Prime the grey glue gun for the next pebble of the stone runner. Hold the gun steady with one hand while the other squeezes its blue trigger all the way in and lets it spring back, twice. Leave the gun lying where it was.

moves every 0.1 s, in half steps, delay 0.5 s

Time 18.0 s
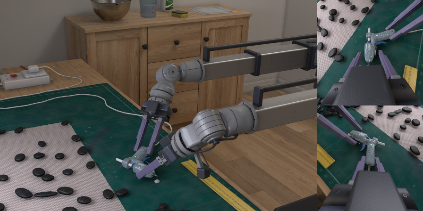C522 R490648518472571436408500540028e530603569 L493648494442571540557500582053e552603481

R501496498500514500500 L563454459513500519500
R498496499500524500500 L579462449511500515500
R497496500500530500500 L590470442508500512500
R496496499500534500500 L597480437
R497496497500534500500 L595486436502500504500
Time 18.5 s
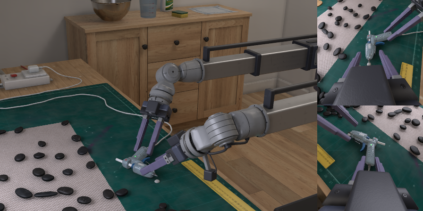C522 R490648518472571436408500540028e530603569 L497643492436562544557500582056e559603477

R495496496500534500500 L587490442503500503500
R495496496500532500500 L574492452
R498496496500528500500 L547494472
R498496499500520500500 L520496488
R498496499500512500500 L503496500
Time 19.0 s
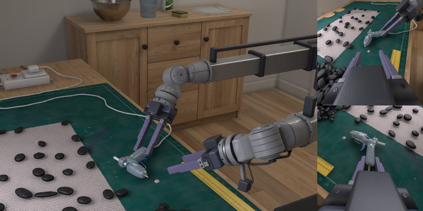C522 R489648517460571442418500557028e536603566 L515635480429551549556500583056e580603464

hold
hold
R502496501
hold
hold
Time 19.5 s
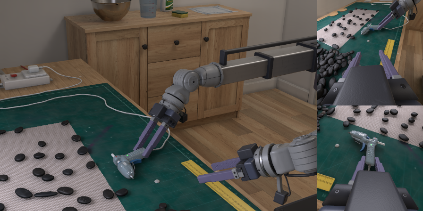C522 R488648516447571453434500575028e543603559 L529634470428549549556500583056e593603456

hold
hold
hold
R502496501500500500517
hold
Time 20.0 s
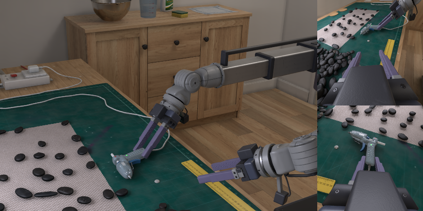C522 R488648516446571455435500576028e543603558 L529634470428549549556500583056e593603456

hold
hold
hold
hold
hold
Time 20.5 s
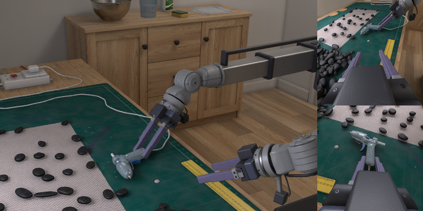C522 R488648516446571455435500576028e543603558 L529634470428549549556500583056e593603456

hold
R505492504497500503500
R509480508494500508500
R516468516488500514500
R523458522485500518500
